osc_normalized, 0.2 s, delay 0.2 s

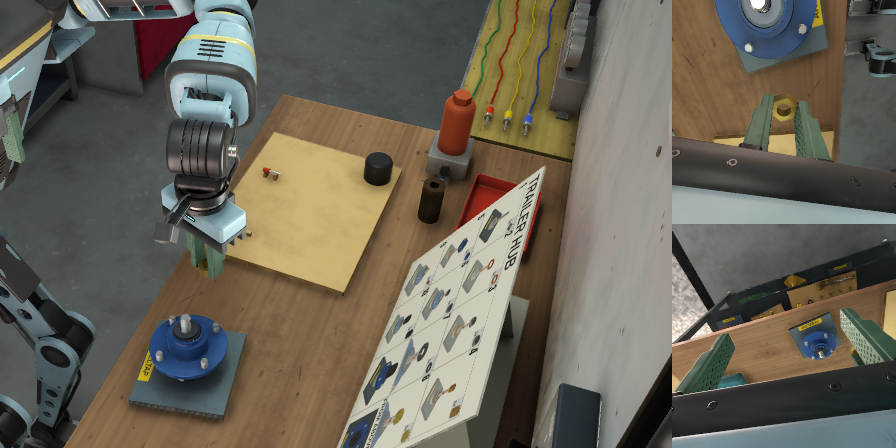R 285 -156 331, 0 0 -100, 0 100 0, 110. L 493 -8 139, 0 0 -100, -96 30 0, 22. Base. Camera 889 -693 992, -21 68 -70, 93 36 7

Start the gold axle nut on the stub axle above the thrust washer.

[0.000, 0.000, 0.000, 0.000, 0.000, 0.000, -1.00, 0.029, -0.190, 0.016, -0.006, -0.003, 0.087, 0.71, 0.000, 0.000, 0.000]
